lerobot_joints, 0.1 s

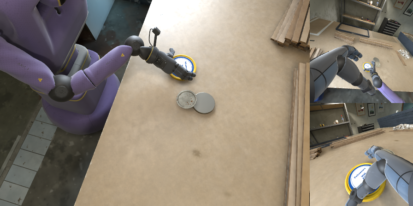R joints 55 11 -59 79 -10 -61 127, 685 -37 26, 59 54 -60, 71 -70 6, 83, tips 17 -31 90, 26 113 92, 7 113 92. L joints 95 41 -39 120 80 -95 112, 468 127 390, 8 -78 -63, -93 -28 24, 83, tips 17 11 104, 26 -92 107, 7 -92 107. Torso joints 296. Camera 710 -523 776, -11 37 -92, 96 27 0
{"right_j1.pos": 55.3, "right_j2.pos": 10.9, "right_j3.pos": -59.2, "right_j4.pos": 78.9, "right_j5.pos": -9.8, "right_j6.pos": -61.0, "right_j7.pos": 126.5, "right_grip.pos": 100, "right_thumb_x.pos": 16.7, "right_thumb_y.pos": -30.9, "right_thumb_z.pos": 90.0, "right_index_x.pos": 26.3, "right_index_y.pos": 112.9, "right_index_z.pos": 92.3, "right_middle_x.pos": 7.2, "right_middle_y.pos": 112.9, "right_middle_z.pos": 92.3, "left_j1.pos": 95.2, "left_j2.pos": 41.1, "left_j3.pos": -38.9, "left_j4.pos": 119.5, "left_j5.pos": 79.9, "left_j6.pos": -95.2, "left_j7.pos": 111.5, "left_grip.pos": 100, "left_thumb_x.pos": 16.7, "left_thumb_y.pos": 10.8, "left_thumb_z.pos": 104.2, "left_index_x.pos": 26.3, "left_index_y.pos": -91.8, "left_index_z.pos": 106.6, "left_middle_x.pos": 7.2, "left_middle_y.pos": -91.8, "left_middle_z.pos": 106.6, "t1.pos": 295.6}

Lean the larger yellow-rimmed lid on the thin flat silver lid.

{"right_j1.pos": 55.0, "right_j2.pos": 10.8, "right_j3.pos": -59.2, "right_j4.pos": 78.8, "right_j5.pos": -10.1, "right_j6.pos": -61.0, "right_j7.pos": 126.7, "right_grip.pos": 100, "right_thumb_x.pos": 16.6, "right_thumb_y.pos": -31.3, "right_thumb_z.pos": 89.6, "right_index_x.pos": 26.3, "right_index_y.pos": 113.0, "right_index_z.pos": 91.7, "right_middle_x.pos": 7.2, "right_middle_y.pos": 113.1, "right_middle_z.pos": 92.2, "left_j1.pos": 95.2, "left_j2.pos": 41.1, "left_j3.pos": -38.9, "left_j4.pos": 119.5, "left_j5.pos": 79.9, "left_j6.pos": -95.2, "left_j7.pos": 111.5, "left_grip.pos": 100, "left_thumb_x.pos": 16.7, "left_thumb_y.pos": 10.8, "left_thumb_z.pos": 104.2, "left_index_x.pos": 26.3, "left_index_y.pos": -91.7, "left_index_z.pos": 106.6, "left_middle_x.pos": 7.2, "left_middle_y.pos": -91.7, "left_middle_z.pos": 106.6, "t1.pos": 295.6}
